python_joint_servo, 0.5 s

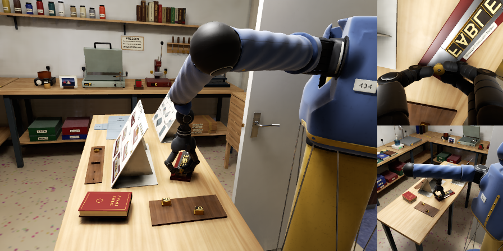R joints 95 20 118 127 62 -14 -11, 266 -668 31, -1 0 -100, -74 67 1, 16, tips 0 -25 159, 15 15 161, -15 12 160. Torso joints 816. Base. Camera 1184 -284 624, -87 -35 -35, -39 92 6
arm.servo_j([1.664, 0.356, 2.065, 2.219, 1.076, -0.236, -0.188])
arm.gripper.move(0.016)
arm.move_thumb(0.000, -0.025, 0.159)
arm.move_index(0.015, 0.015, 0.161)
arm.move_middle(-0.015, 0.012, 0.160)
torso.move(0.816)
base.move(0.000, 0.000, 0.000)

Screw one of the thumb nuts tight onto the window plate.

arm.servo_j([1.664, 0.356, 2.066, 2.218, 1.076, -0.236, -0.187])
arm.gripper.move(0.000)
arm.move_thumb(0.000, -0.007, 0.151)
arm.move_index(0.015, 0.002, 0.153)
arm.move_middle(-0.015, -0.001, 0.153)
base.move(0.000, 0.000, 0.001)
